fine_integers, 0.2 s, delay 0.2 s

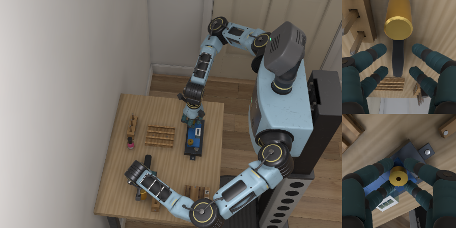R 331 -150 54, -1 0 -100, -65 -76 1, 13, tips 19 -15 131, 19 14 131, -19 15 131, -19 -14 131. L 517 149 74, -1 -35 -94, 100 -2 -1, 32, tips 19 24 131, 19 -24 131, -19 -24 131, -19 24 131. Base. Camera 357 877 1606, 4 -56 -82, -100 -7 0
33055,-14966,5449,29393,-10907,-67,1261,1859,-1460,13084,1857,1422,13058,-1857,1454,13073,-1857,-1427,13079,51664,14924,7384,20465,20140,-3764,3249,1896,2444,13135,1857,-2426,13118,-1857,-2388,13107,-1857,2352,13104,0,0,0

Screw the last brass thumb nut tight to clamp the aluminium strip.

33178,-14851,5383,29389,-10942,-58,180,1859,-780,13089,1857,903,13060,-1857,905,13077,-1857,-879,13084,51663,14919,7380,20467,20142,-3762,3270,1897,2498,13138,1857,-2368,13122,-1857,-2365,13115,-1857,2403,13102,4,1,-1
